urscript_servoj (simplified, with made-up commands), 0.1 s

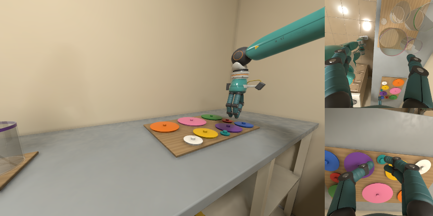R joints 89 106 -92 87 -71 78 86, 380 -582 974, -2 2 -100, -3 100 2, 22, tips 0 -20 145, 12 19 147, -12 19 146. L joints 134 79 -82 94 -55 113 44, 390 266 1271, 0 0 -100, 100 -8 0, 126, tips 0 75 145, 12 -74 147, -12 -74 147. Torso joints 474. Base. Head -35 10. Camera 186 -55 1083, 81 -56 -18, -57 -82 0
right: servoj([1.5493, 1.8420, -1.6078, 1.5201, -1.2434, 1.3562, 1.4970])
right: rq_move(210)
right: set_thumb([0.000, -0.020, 0.145])
right: set_index([0.012, 0.019, 0.147])
right: set_middle([-0.012, 0.019, 0.146])
left: servoj([2.3325, 1.3838, -1.4382, 1.6345, -0.9672, 1.9682, 0.7761])
left: rq_move(0)
left: set_thumb([0.000, 0.075, 0.145])
left: set_index([0.012, -0.074, 0.147])
left: set_middle([-0.012, -0.074, 0.147])
set_torso([0.474])
set_base([0.000, 0.000, 0.0000])
set_head([-0.6112, 0.1763])

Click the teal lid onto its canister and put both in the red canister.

right: servoj([1.5505, 1.8530, -1.6068, 1.5355, -1.2459, 1.3530, 1.5022])
right: rq_move(209)
right: set_thumb([0.000, -0.021, 0.145])
right: set_index([0.012, 0.020, 0.146])
left: servoj([2.3349, 1.3919, -1.4367, 1.6437, -0.9641, 1.9694, 0.7793])
set_base([0.020, -0.011, 0.0377])
